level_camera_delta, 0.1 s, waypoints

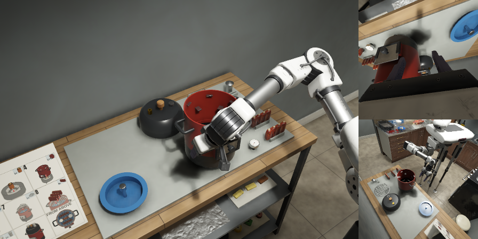R 55 720 642, -21 89 41, -89 0 -45, 69. Base. Camera 956, -2 68 74, 100 3 0

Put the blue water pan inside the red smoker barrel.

R399524479495505498477 B500500500
